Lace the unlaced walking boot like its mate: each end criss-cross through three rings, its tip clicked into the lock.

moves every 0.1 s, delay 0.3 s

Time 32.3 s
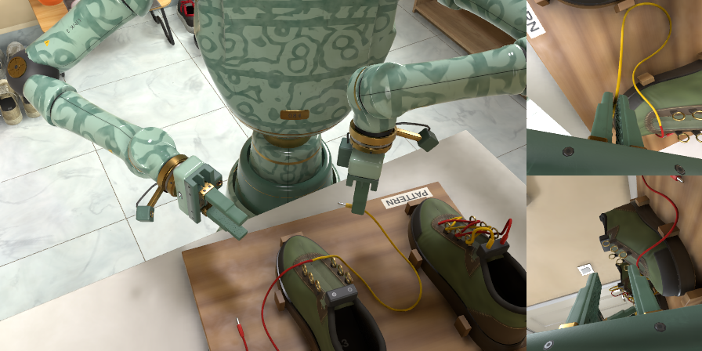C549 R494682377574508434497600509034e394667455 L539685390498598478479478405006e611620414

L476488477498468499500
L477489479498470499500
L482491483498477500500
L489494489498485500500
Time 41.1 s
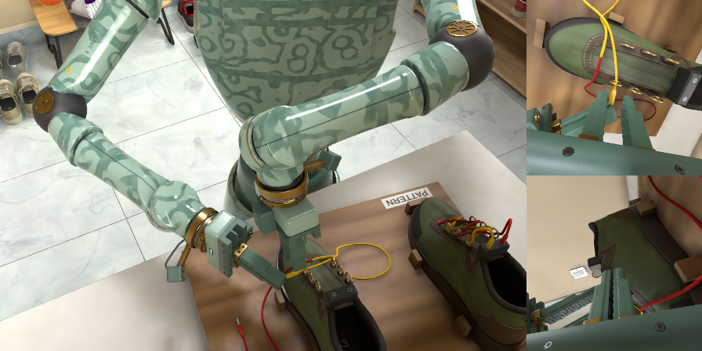C549 R508687356580509441497599511002e410672436 L511681361516597479539475412018e568620407

L502508498
hold
hold
L500499501499500500482
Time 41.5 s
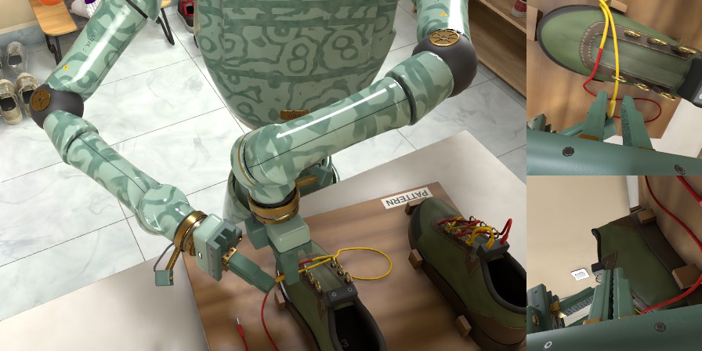C549 R505687355580509441497599511002e408671437 L510686359516597480539475411018e564624407

hold
hold
hold
hold
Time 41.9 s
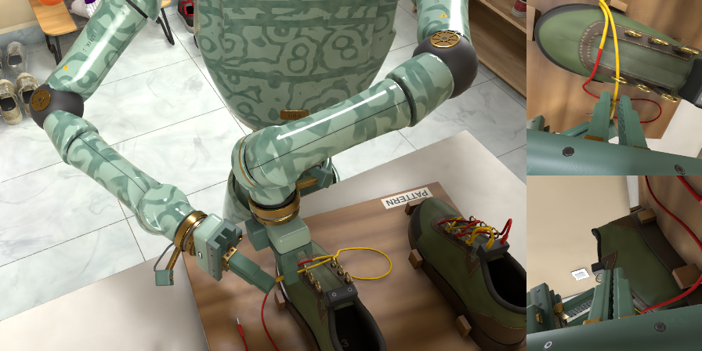C549 R505687355580509441497599511002e409671437 L510687359516596479538474411006e564624407

hold
hold
hold
hold
hold
R500499501500500500512
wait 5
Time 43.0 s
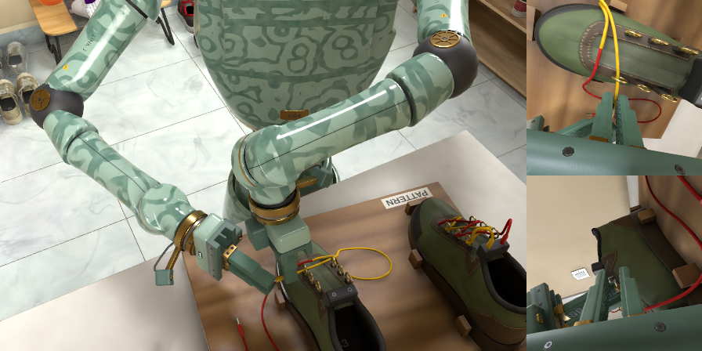C549 R505687355580509441497599511014e408671437 L510687359516596479538474411006e564624407

hold
R497499503
R491498509
R493494517500506501500 L500497500500495501500
R503488525501515503500e487484500 L500493500500486502500
R513485531502522504500e498489493 L500490501500478503500
R518486532503526504500 L501489501499474505500
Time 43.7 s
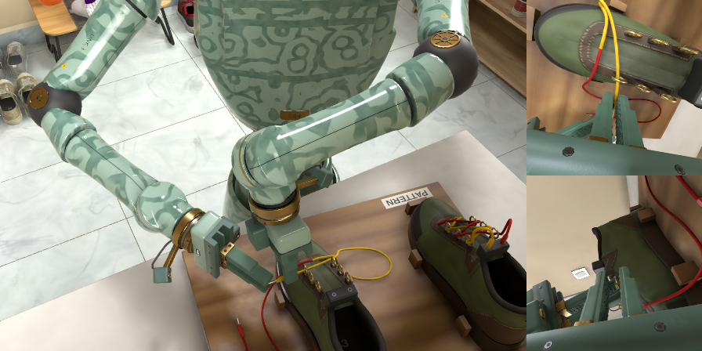C549 R503687357580509441497599511014e407671438 L510687359516596479538474411006e564624407

R524489532503526505500 L501490502500472506500
R534493529501525505500 L502493502501469508500
R541495523500524504500 L501495502502468510500e506508498
R544499515499523504500 L501496502502469510500
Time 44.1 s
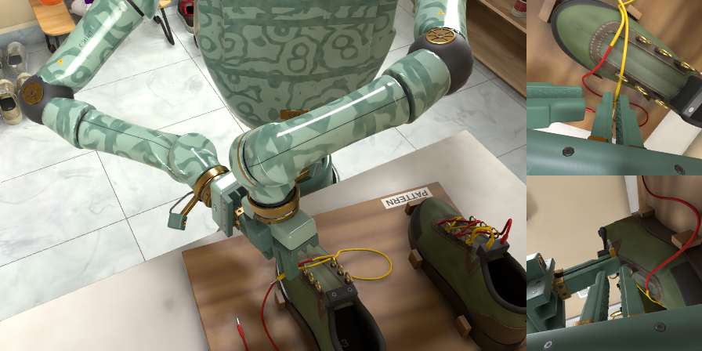C549 R507682368560514421495599515014e406669437 L510683359516597483564477426006e562623407

R541502506498523504500 L501495502502469510500
R534504495497526503500e588519513 L501495503502468510500
R527506486496529502500e583505512 L501496502503468510500
R522507480495530502500e579494510 L501497502503468510500
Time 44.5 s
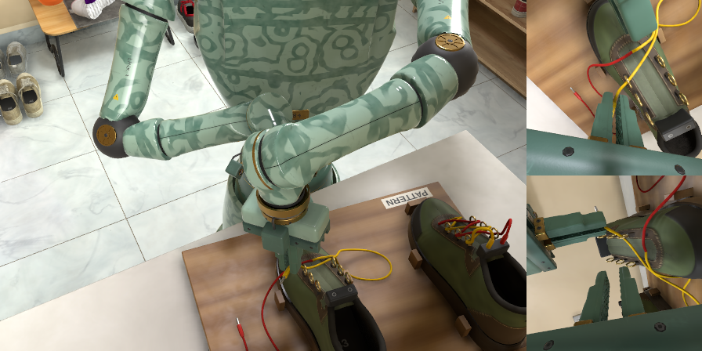C549 R523680378528518406494598517014e438689437 L511681360509599492593489464006e565625407

R518508479495526503500e566484503 L502497502501468510500
R510507482497516502500e538483494 L504497503499468508500
R503505487499506500500 L504497503499467506500
R499503493 L504499503499467505500
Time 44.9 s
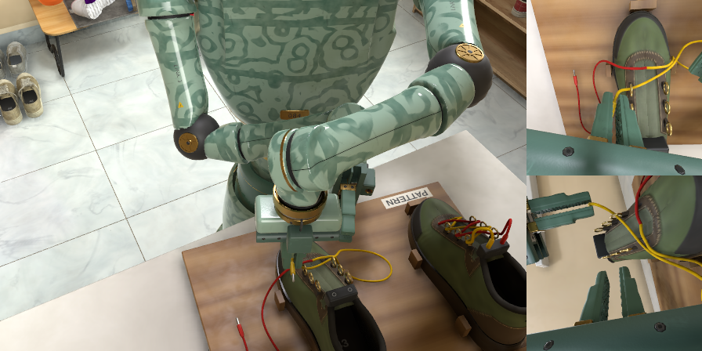C549 R535682372487512402496599513014e473693441 L511679361496600497599505511006e571629406

L505499503498467505500
L506500503498467506500
L507502503498468505500e513508502
L508504502499469503500e511503502
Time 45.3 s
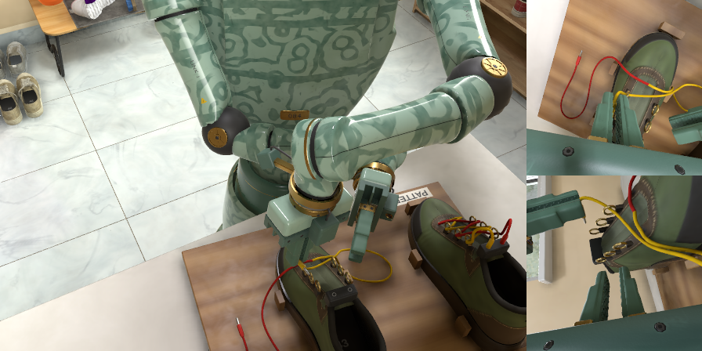C549 R537684367472509404497599510014e483688439 L513678362488599492581515557006e580634406

L508507502499472501500e508499501
L509510501500476500500e504500500
L507510500500482499500e501499500
L503506500500491499500
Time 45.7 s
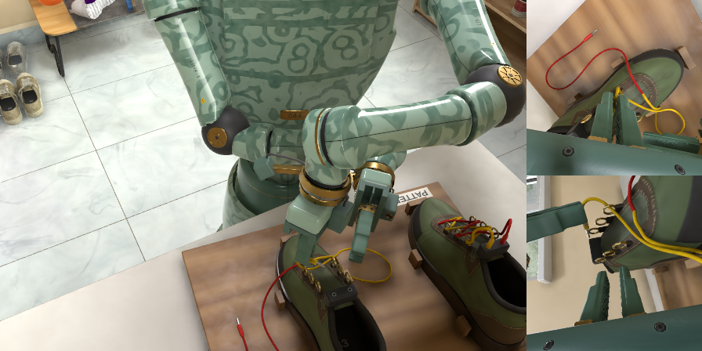C549 R537684366472509404497599511014e483688439 L516679363487598482544522587006e586638407

L501501500500497500500
hold
L500499500
hold
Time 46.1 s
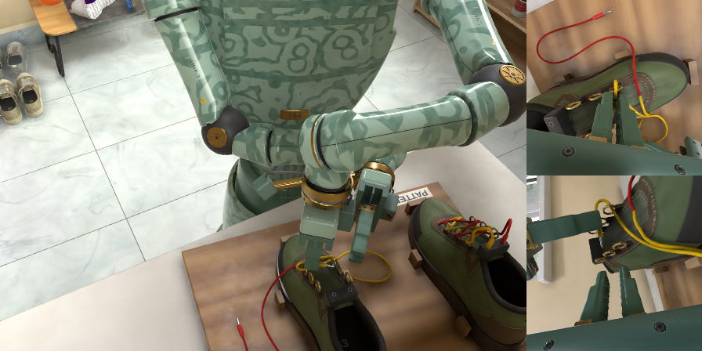C549 R537684366472509404497599511014e483688439 L519683362493598479519522596006e587638407

L500501501
L502505501500501500500
L504506500
L506503499
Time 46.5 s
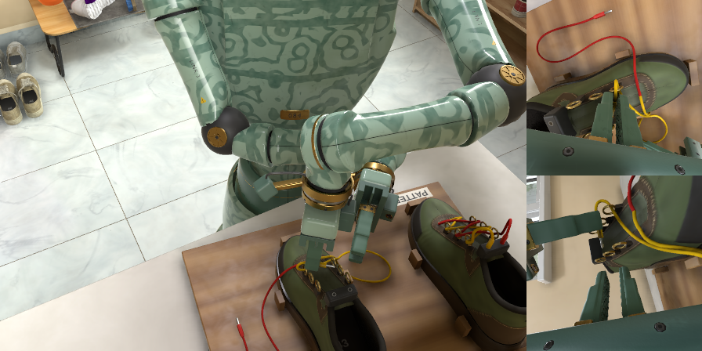C549 R537684366472509404497599511014e483688439 L519683362493598479519522596006e587638407

L506501499499497500500
L505500498499492500500e503495500
L503499496499486500500e499492499
L502498495498483500500e496493498
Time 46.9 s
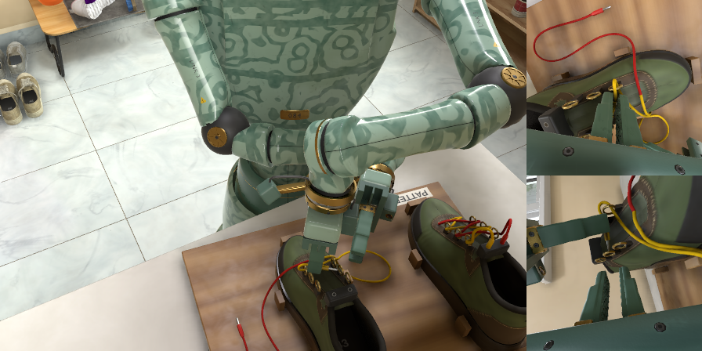C549 R537684366472509404497599511014e483688439 L520685362492598479519522596006e588639408

L501500496498482500500e495493498
L501499496498484500500e495492498
L501499498499489500500
L500499499499495500500
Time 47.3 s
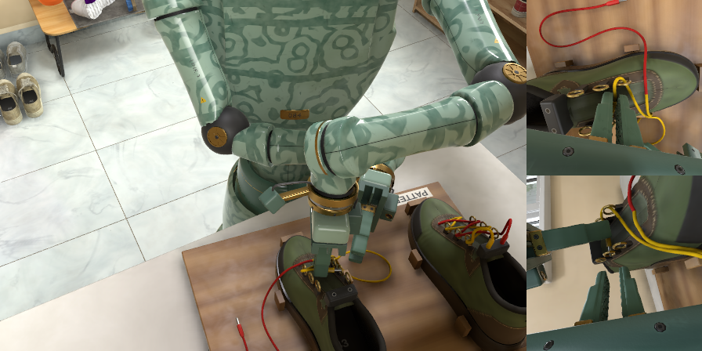C549 R537684366472509404497599511014e483688439 L522685361496597476502524597006e588637407

L500499500
L500499501500500500500
hold
L501500500
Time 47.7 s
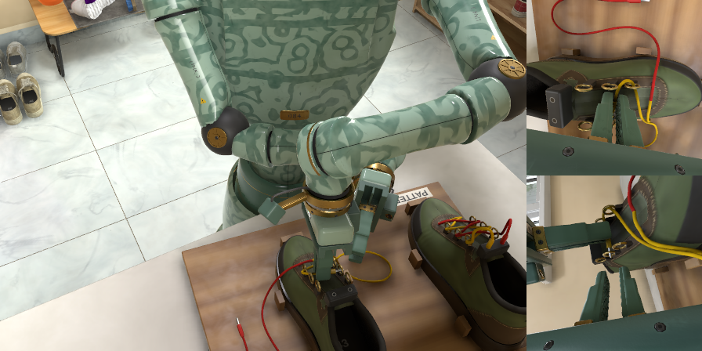C549 R537684366472509404497599511014e483688439 L523685359500597474485525596006e587635407

L503500501
L504500502
L504499502
L504499501500499500500
L505499500500497500500
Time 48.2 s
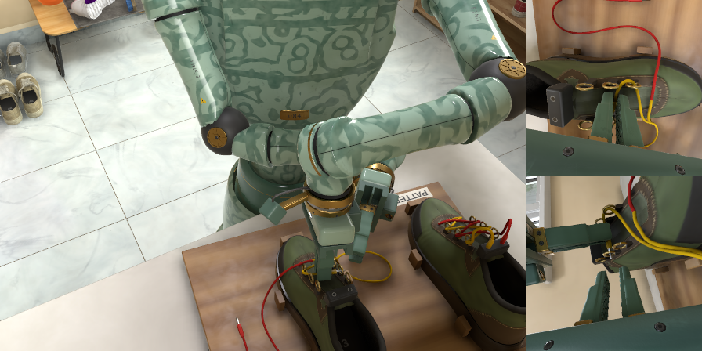C549 R537684366472509404497599511014e483688439 L523685359500597474485526595006e587635407

L505499501500496500500
L504499501500496500500
L503499501500496500500
hold
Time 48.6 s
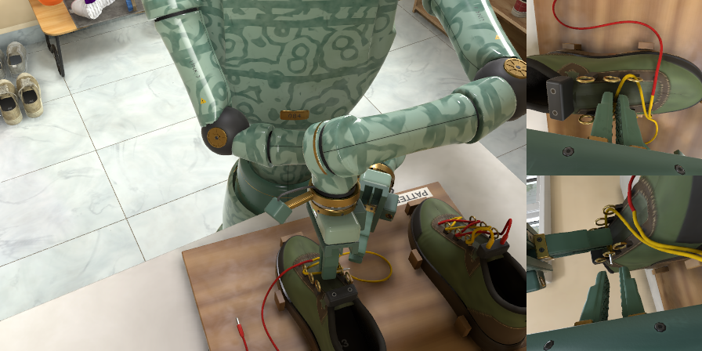C549 R537684366472509404497599511014e483688439 L525685360501597474483526595006e589635407

hold
hold
R498500493
R496500486499500500500
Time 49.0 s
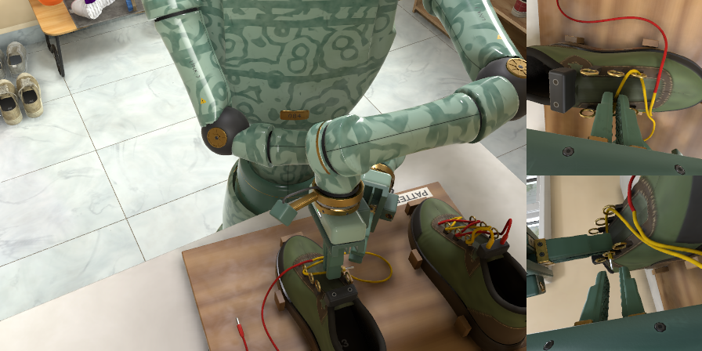C549 R537684366472509404497599511014e483688439 L526684360502597474478525594006e590635407

R496500484 L500500500
R496500487
R498499492
hold
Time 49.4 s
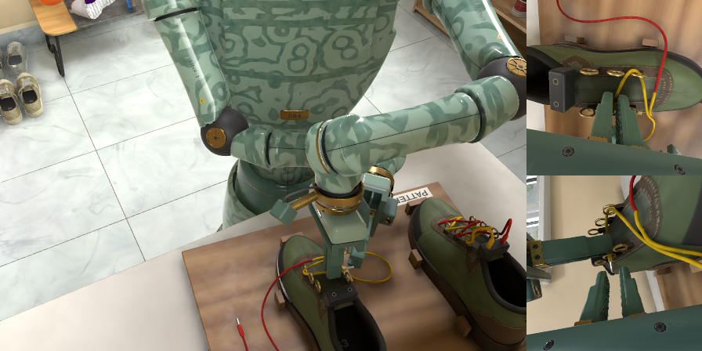C549 R537684363472509404497599510014e483687438 L526684360502597474478525594006e590635407

hold
R500500501500500499486
hold
hold
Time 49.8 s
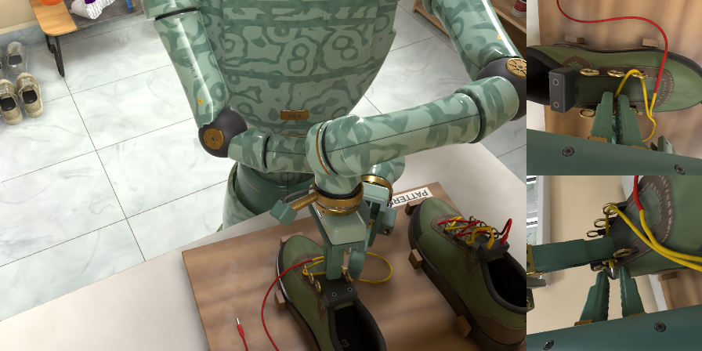C549 R536684359472508404497599510014e482686436 L526685360502597474478525594006e590635407

hold
hold
hold
L500499501500500500510
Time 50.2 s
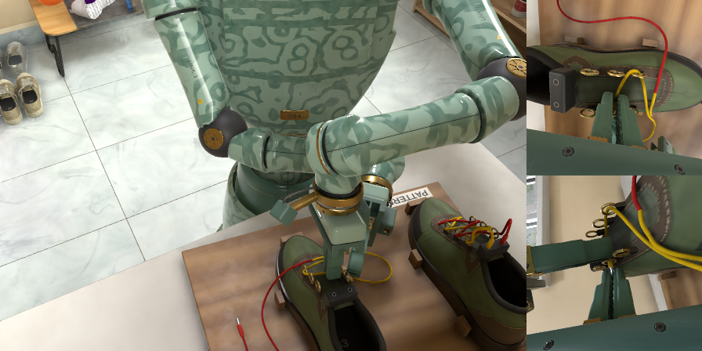C549 R536684359472509404498599510002e482686436 L526685360502597474478525594006e590635407

L500499501500500500506
hold
L500500500
R502500501 L500496501
R505500502 L500488503
R508499502 L504483506
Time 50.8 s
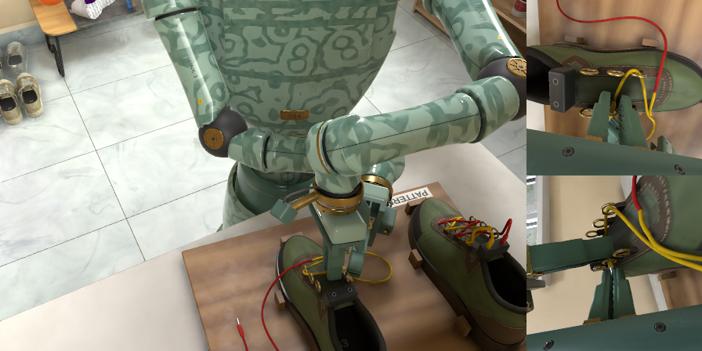C549 R536684360472509404497599510002e482686436 L526684360502597474478525594012e590635407

R509499503 L510485507
R508499502e504494496 L512490506500500500503
Re499492489 L506495503
Re496490486
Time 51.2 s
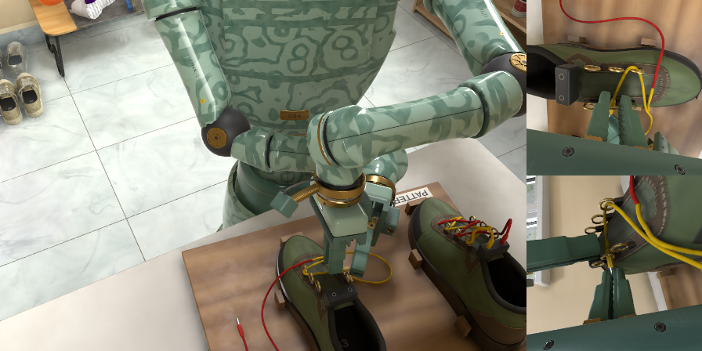C549 R537684360472509404497600510002e484685436 L527680361502597474478526594012e591633407

R499500500500500500500e495489486 L499500500501500500503
R504499502e501489489 L508500502
R510499503e508491496 L518501505
R514499504 L518506503
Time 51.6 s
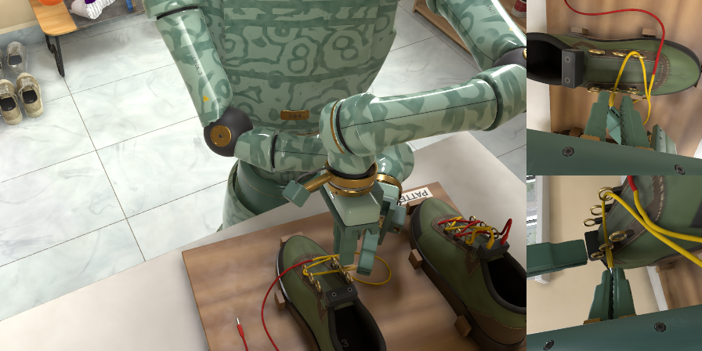C549 R539684360472508404497600509002e485682432 L530678362502597474478526594015e594631408

R515500504 L511512500
R510500503 L504514498
L501512497499500500500
L500507498
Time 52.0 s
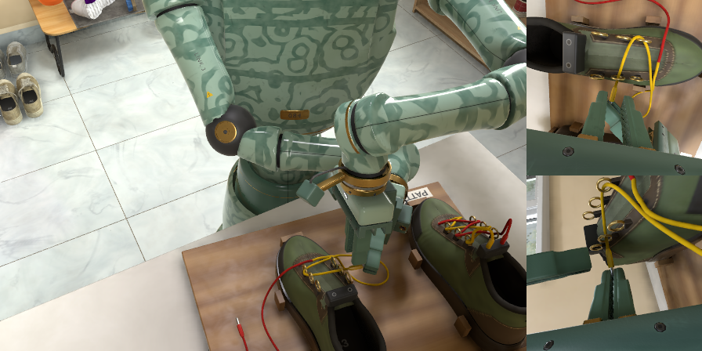C549 R542684361472508404497600509002e487678430 L535678363502597475478525594018e599632409

hold
hold
L500499501500500500482
hold
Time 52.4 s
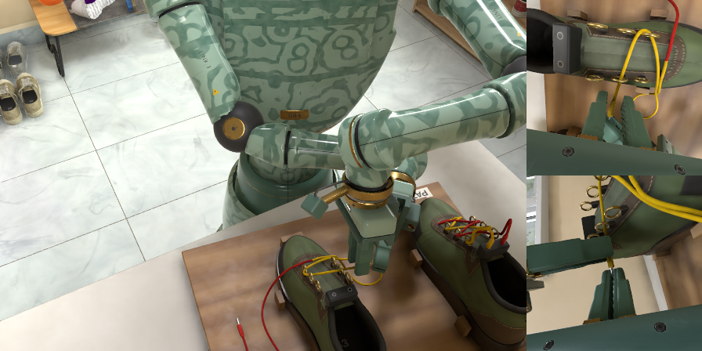C549 R545684362472508404497600509002e490677431 L537684362501597474478525594018e600635410

hold
hold
hold
hold
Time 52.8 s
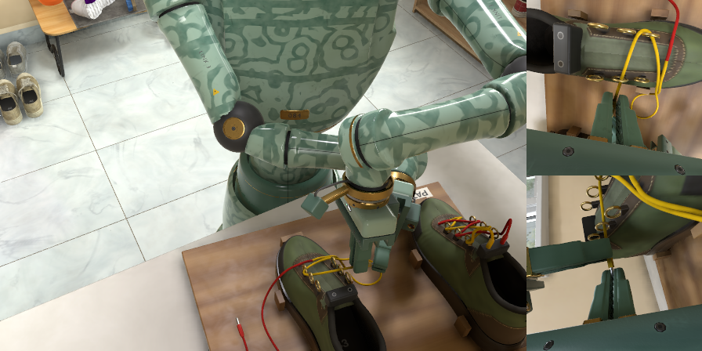C549 R545684362472508404497600509002e490677431 L537684362501597474478526594006e600635410

R500500500500500500512
hold
R500499501
R500499501
R500499503
R502499510
R499498518500497500500 L502498501501500498500
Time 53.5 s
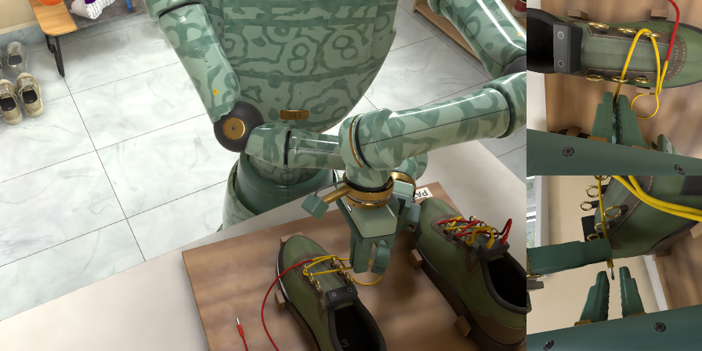C549 R546684362472508404497600509014e490677431 L537684362501597474478525594006e600635410

R487496523500489499500 L507491503502501491500
R473495526500482499500 L513484506503502486500
R462495527500477498500e417511484 L519481510503503487500
R457495524500474498500 L525482513503502492500
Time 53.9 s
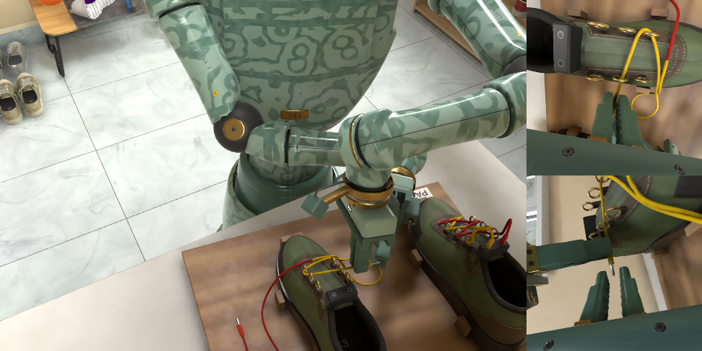C549 R546684366474509404497599510014e489680433 L537684362502597475478525594006e600635410

R455496513500473498500 L529484514502502496500
R454497501500473498500 L530486515501502498500
R458497488500474498500e412440486 L530486515501502498500
R465496478501474498508e425433492 L530486515501502498500
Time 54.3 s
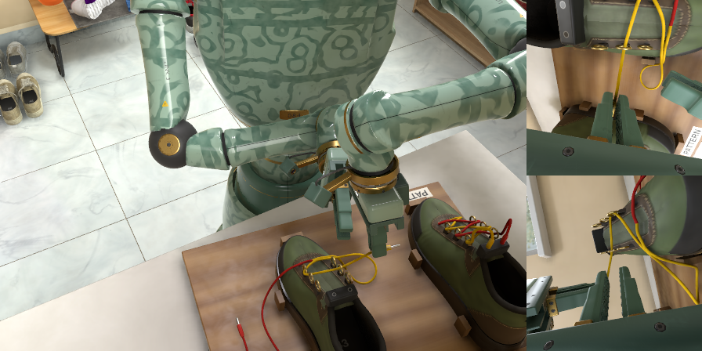C549 R534682376502510400497600509014e455684427 L543678365517596477486525596006e601625410

R478494470502472497500e444436498 L530486515501502499500
R490493467502471497514e463449502 L530487515501502499500
R497493468502472498500e480468503 L528487514500502499500
R500495472502475499523e490493505 L526488514501502499500
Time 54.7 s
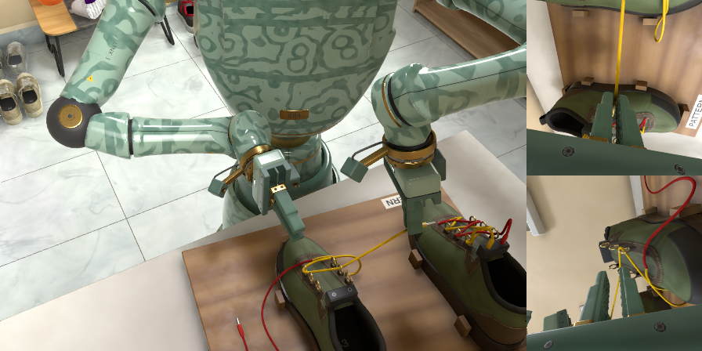C549 R514681373545509411497600509016e418662422 L558671372519596478490525596006e613620415

R502500478502484501500e499508503 L527487514501502499500
R504505484501493502500e506510499 L529487514501502499500
R505503491 L530486515500502498500
L529487515500502498500
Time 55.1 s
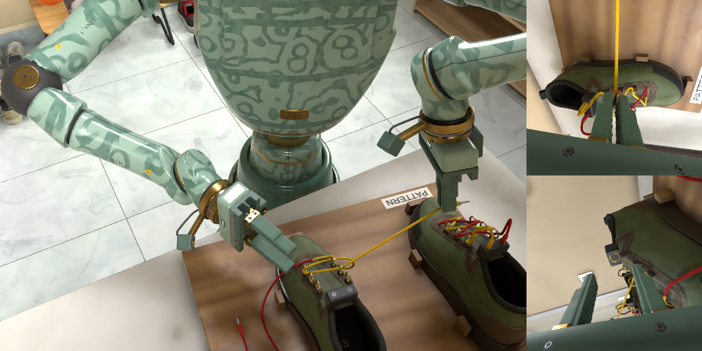C549 R512678360576508436498600510053e408649423 L570665378519595477494524597006e625617423

L529487515501502499500
L529486515501502499500
L528487514501502499500
L525489513501502499500
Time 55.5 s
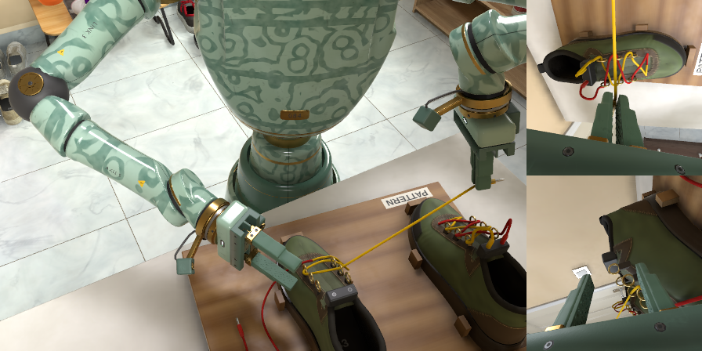C549 R513680355580510441496599510053e410652423 L583660384520595477497524597006e635614433

L519491510
L510495506500501499500
L499499500501504499500
L489501495502508499500
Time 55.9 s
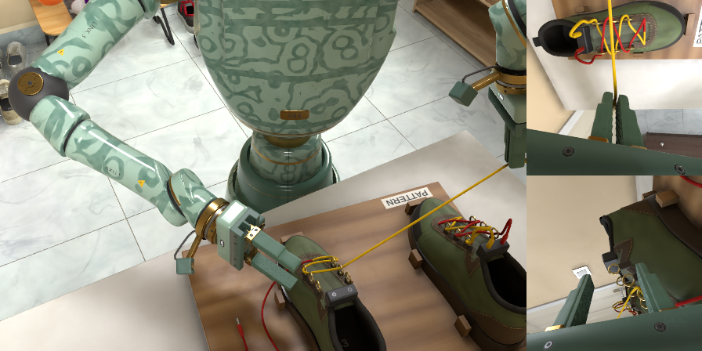C549 R513680355580510441496599510053e410652423 L595654389520595477501523597006e643613444

L477505488504516499500
L465508483505523500500
L457510479506528500500
L453510477507532500500
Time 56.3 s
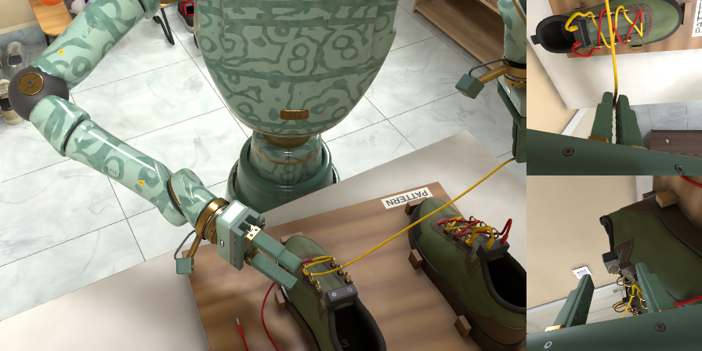C549 R513680355580510441496599510053e410652423 L596653390520595477507522597006e643613444

L451511476508533500500
L451511477507533500500
L451511477507533500500
L452511478507533500500
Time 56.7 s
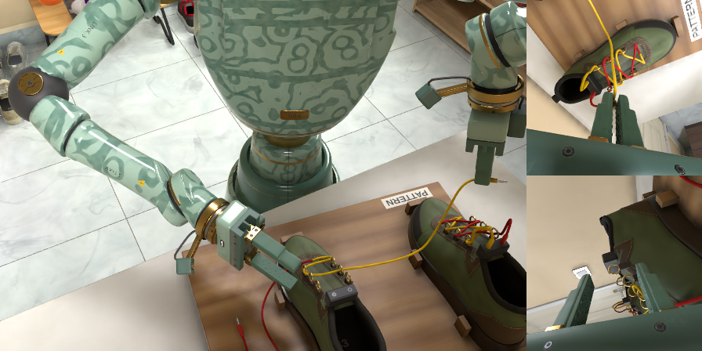C549 R513680355580510441496599510053e410652423 L581657382514597480540513591006e632612431

L454511480507533500500
L458511482506532499500
L465511486505531497500
L471510490504532494500
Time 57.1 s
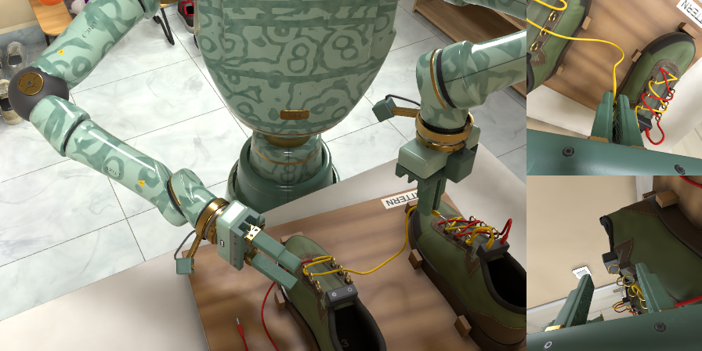C549 R513680355580510441496599510053e410652423 L558663371506599488582502557006e615612417

L474510492503533493500
L476510493503533493500
L478511494503532493500
L479511494503531493500
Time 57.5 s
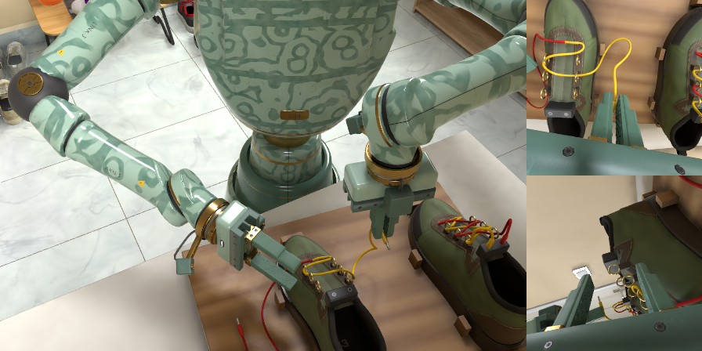C549 R513680355580510441496599510053e410652423 L542668365508600495599493512006e597612410

L483512494502528494500
L488512494500523495500
L492512494500518496500
L494511495500516497500
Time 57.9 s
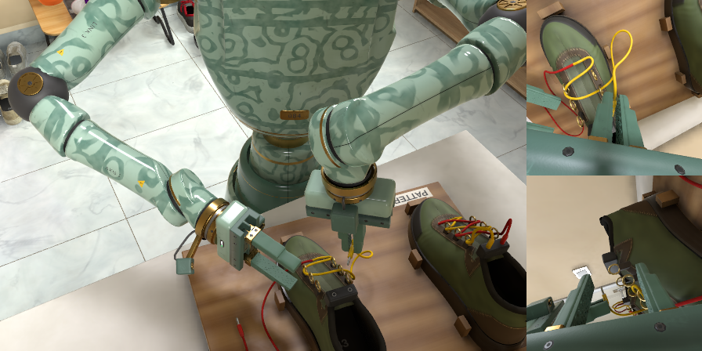C549 R513680355580510441496599510053e410652423 L532673362516599494592483464006e582611408

L497507497500510499500
L499502499
L500500501500500500500
L500499501
